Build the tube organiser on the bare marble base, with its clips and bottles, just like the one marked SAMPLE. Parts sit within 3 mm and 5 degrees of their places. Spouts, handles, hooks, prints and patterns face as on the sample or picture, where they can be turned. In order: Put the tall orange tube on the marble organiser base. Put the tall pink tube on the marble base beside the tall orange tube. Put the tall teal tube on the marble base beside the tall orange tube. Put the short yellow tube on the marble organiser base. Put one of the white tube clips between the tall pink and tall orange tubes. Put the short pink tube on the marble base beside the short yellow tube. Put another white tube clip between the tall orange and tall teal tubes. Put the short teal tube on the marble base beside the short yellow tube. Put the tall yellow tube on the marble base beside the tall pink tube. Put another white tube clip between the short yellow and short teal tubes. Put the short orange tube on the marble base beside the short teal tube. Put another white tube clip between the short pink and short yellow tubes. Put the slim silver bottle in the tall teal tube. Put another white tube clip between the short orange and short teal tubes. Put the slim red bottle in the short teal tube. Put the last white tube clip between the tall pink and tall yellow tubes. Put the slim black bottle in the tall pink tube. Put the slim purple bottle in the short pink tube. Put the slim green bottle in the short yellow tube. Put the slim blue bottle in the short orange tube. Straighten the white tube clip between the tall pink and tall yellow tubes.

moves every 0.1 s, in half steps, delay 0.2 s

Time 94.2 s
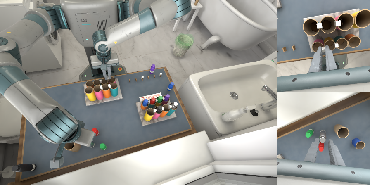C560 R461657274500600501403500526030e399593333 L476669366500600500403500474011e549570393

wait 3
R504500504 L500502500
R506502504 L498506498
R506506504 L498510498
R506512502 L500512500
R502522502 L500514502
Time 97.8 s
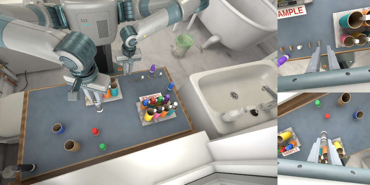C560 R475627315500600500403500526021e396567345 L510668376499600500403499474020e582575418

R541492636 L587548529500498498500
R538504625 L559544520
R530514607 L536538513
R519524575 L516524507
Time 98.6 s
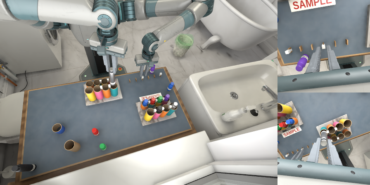C560 R486629349500600500403500526021e401560351 L531680382500600500404500473020e595586430

hold
hold
hold
hold
R496498500
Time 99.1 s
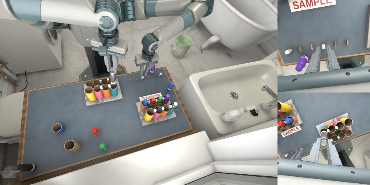C560 R486630350500600500403500526021e401559351 L531680382500600500404500473020e595586430

R494500498 L496496500
hold
hold
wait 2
R498498504
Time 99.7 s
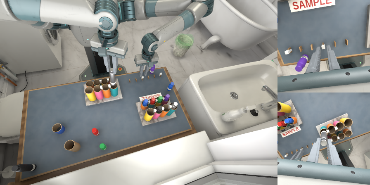C560 R486630349500600500403500526021e401560351 L530680382500600500404500473020e595586430

R500500506
R500504508
R500512508
R498524506
R498538502
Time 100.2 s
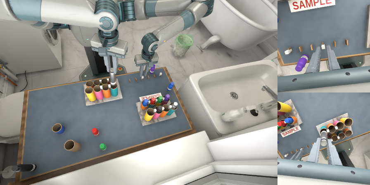C560 R486631350500600500403500526021e401560351 L530680382500600500404500473020e595586430

R498554500
R498570500
R496580502e507532478
R496582502e509532478 L498500502
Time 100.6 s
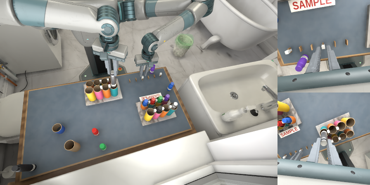C560 R486639350500600500403500526021e402563349 L530680382500600500404500473020e595586430

R496578504e509532480 L498506500
R498568502e511530480 L500514500
R498556502e509526482 L500526500
R498542502e506522486 L500532500
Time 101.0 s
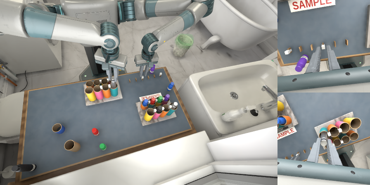C560 R486652350500600500403500526021e403568346 L530681382500600500404500473020e595586430

R498528502e504516490 L498532500
R498516502e504512494 L498524502
Re502508496
hold
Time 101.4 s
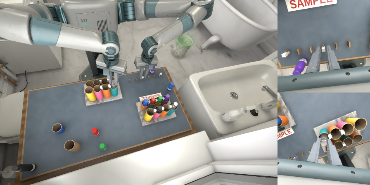C560 R486658350500600500403500526021e404570344 L531686381500600500404500473020e595589428

L498500500500500500500
R498498502500500500513 L498498500500500500480
hold
hold
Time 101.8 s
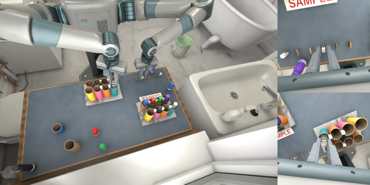C560 R486658350500600500403500526032e404570344 L531687382500600500404500473011e595590428

hold
hold
hold
R496496500 L498494502
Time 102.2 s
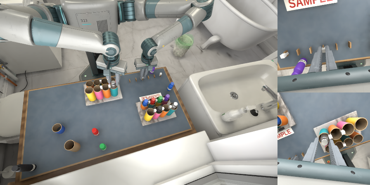C560 R486658350500600500403500526034e404570344 L531686382500600500404500473011e595590428

R496486500 L498484502
R496474500 L496470502
R496462498 L490458500
R494456494 L480450497e484468495
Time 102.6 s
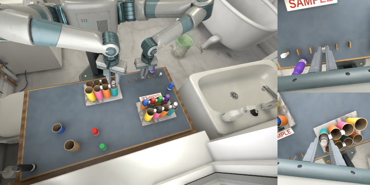C560 R486657350500600500403500526034e404570344 L531685382500600500404500473011e595589429

R491458480 L458446490e469458477
R485466461500500500496 L435446482e454452456
R476480437 L407448475e432448432
R467492415 L385450468e415446417
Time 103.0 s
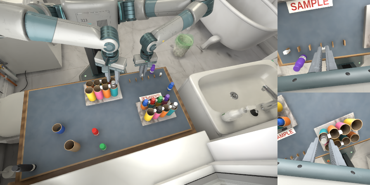C560 R485650347500600500403500526030e402568345 L526677380500600500404500473011e591583426

R460502396 L367452465e401448408
R454512382 L359456465e393454406
R454520376 L357462465e387460410
R453526372 L357466463e383466414
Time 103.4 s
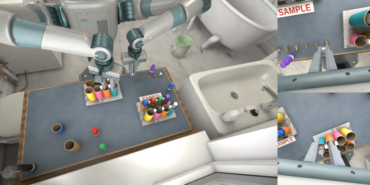C560 R480650332500600501403500526030e396572342 L507669375501600500404501473011e576573413

R454532374 L357472463e379472418
R454538374 L355476463e377480422
R456546378 L355482463e375488427
R458550386 L357488463e374496433
